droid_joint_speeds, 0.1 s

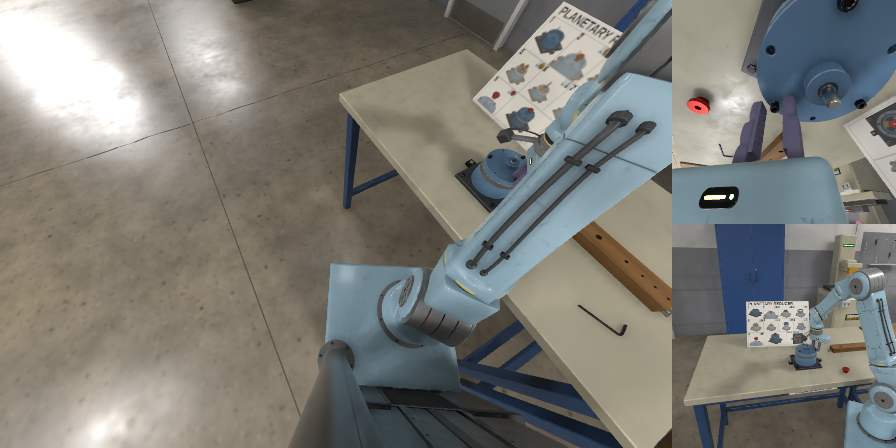R joints 23 19 -19 115 -6 54 45, 395 -263 962, 1 0 -100, 96 -28 1, 21. Torso joints 463. Camera 2 188 1428, 43 3 -90, 6 -100 0

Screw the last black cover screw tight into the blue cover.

[0.33, -0.06, 0.46, 0.05, -0.19, -0.03, -1.87, 0.71, 0.000]
